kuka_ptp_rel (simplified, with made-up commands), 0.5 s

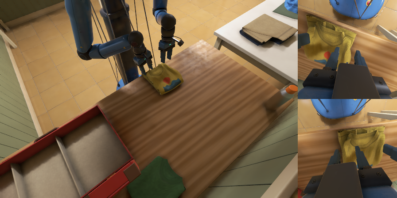R joints -41 -25 140 1 -105 -140, 250 -65 879, 14 14 -98, -3 99 13, 46. L joints -34 -25 141 2 -105 -142, 263 81 880, 14 -14 -98, -4 99 -15, 46. Torso joints 675. Base. Camera 755 -438 1574, -42 30 -86, 65 76 -5

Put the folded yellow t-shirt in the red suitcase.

R: PTP_REL {A1 1.87, A2 2.28, A3 -3.52, A4 0.54, A5 -0.71, A6 -1.69}
L: PTP_REL {A1 -0.21, A2 1.89, A3 -3.26, A4 -0.22, A5 -0.31, A6 -0.34}
